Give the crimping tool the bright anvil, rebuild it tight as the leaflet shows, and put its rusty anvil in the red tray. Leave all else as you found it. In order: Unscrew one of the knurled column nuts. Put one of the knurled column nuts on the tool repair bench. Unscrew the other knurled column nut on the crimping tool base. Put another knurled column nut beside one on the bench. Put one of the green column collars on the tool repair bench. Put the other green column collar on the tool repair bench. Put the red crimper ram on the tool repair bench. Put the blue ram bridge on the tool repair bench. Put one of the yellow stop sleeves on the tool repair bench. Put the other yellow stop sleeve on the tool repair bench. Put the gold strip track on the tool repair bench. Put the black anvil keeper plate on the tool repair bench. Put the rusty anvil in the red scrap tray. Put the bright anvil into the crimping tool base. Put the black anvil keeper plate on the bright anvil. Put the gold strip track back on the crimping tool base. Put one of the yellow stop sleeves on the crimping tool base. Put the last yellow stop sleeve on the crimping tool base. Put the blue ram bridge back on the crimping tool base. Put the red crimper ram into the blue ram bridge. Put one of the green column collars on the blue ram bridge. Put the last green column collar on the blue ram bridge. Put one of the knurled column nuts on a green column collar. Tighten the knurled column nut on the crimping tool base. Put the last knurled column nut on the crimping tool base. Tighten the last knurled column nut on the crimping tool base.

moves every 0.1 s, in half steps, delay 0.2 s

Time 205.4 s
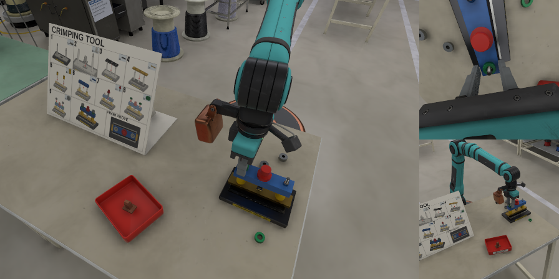C546 R522618339500600500457500410035

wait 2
R499490503
R500480500
R502452495
R507430481
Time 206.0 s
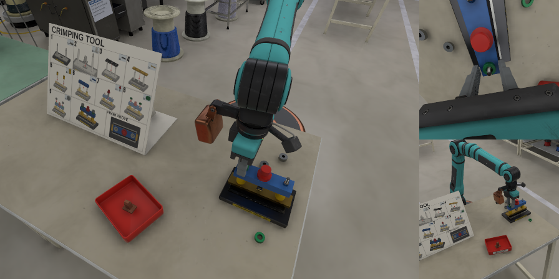C546 R522618339500600500457500410035

R514428451
R522448421
R528492396
R531530388
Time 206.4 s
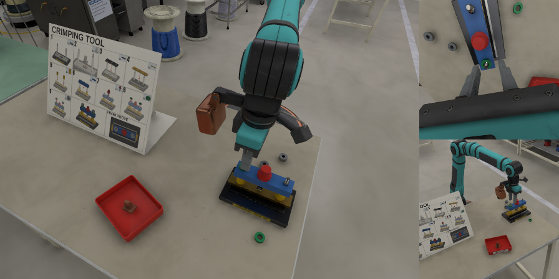C546 R523607334500600500457500410035

R530566395
R529590407
R523604427
R518608445
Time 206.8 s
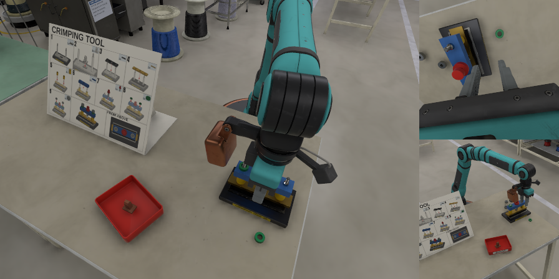C546 R528613315500600501457501410035

R511598466
R505578482
R502546495
R500518500
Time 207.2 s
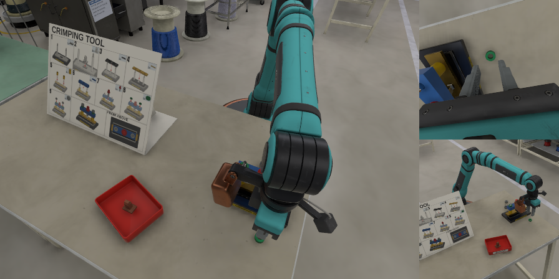C546 R531631306500600501457501410035

hold
hold
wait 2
R499514503
R499532503
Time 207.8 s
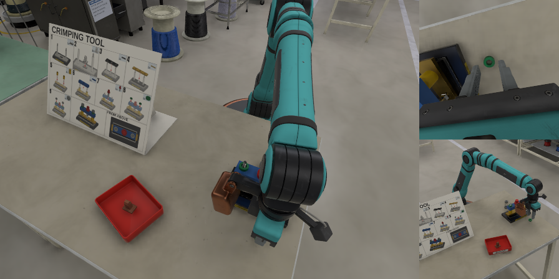C546 R532635305500600500457500410035

R499540503
R499534503
R499518503
hold
